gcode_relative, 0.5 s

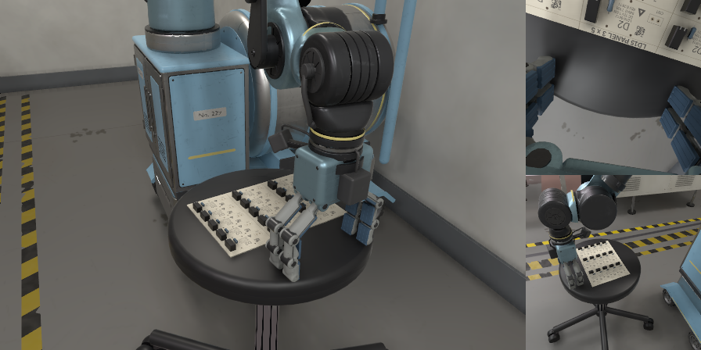R 283 793 490, 1 0 -100, -98 -19 -1, 120. Camera 550 1169 857, -37 -79 -48, -91 41 2

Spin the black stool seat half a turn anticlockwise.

G91 G1 X-39.6 Y-16.7 Z-0.1 A-0.2 B-0.4 C21.0 S119.9
